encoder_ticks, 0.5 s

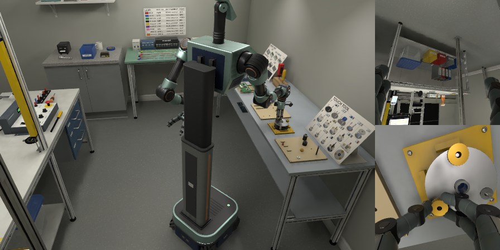R joints 29 -4 59 -4 -87 144, 565 -202 924, 0 -1 -100, -79 -62 0, 9, tips 0 -14 144, 12 12 146, -12 13 146. L joints -41 7 102 1 -111 84, -27 299 882, -76 10 -65, -14 -99 0, 126, tips 0 75 145, 12 -74 147, -12 -74 147. Torso joints 920. Base. Camera -1138 -912 1964, 60 59 -54, 69 -72 -1
2374,2001,2715,2003,1055,3688,9,0,-14,144,12,12,146,-12,13,146,1583,2133,3214,2065,784,3005,126,0,75,145,12,-74,147,-12,-74,147,920,0,0,2048

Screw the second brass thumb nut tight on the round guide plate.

2370,2002,2721,2007,1054,3970,1,0,16,127,12,-12,133,-12,-11,134,1583,2133,3214,2065,785,3005,126,0,75,145,12,-74,147,-12,-74,147,920,0,0,2048
